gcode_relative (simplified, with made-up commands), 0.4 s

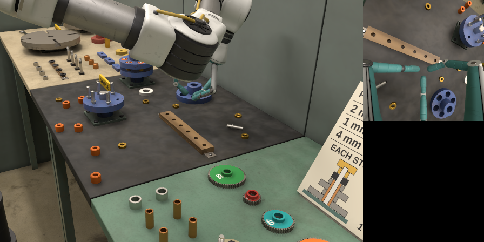R 567 -181 63, -30 27 -92, 41 90 13, 21, tips 0 -17 167, 15 8 167, -15 8 168. Base. Camera -199 -910 524, 64 63 -44, 70 -71 1

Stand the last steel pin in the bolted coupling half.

G91 G1 X35.3 Y-63.6 Z-16.0 A-7.4 B-12.9 C30.9 S21.3
